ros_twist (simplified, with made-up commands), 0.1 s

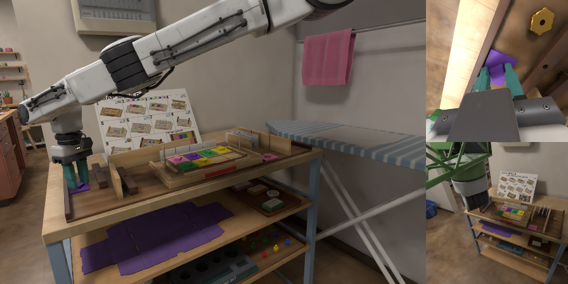R 833 413 871, 0 0 -100, 59 -81 0, 30. Base. Camera 25 407 1162, 83 -49 -26, -51 -86 -5

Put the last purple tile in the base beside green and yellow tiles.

twist: {linear: {x: 0.001, y: 0.001, z: -0.005}, angular: {x: 0.00, y: 0.00, z: 0.00}}
gripper: {position: 0.030}
cmd_vel: {linear: {x: 0.000, y: 0.000}, angular: {z: 0.00}}
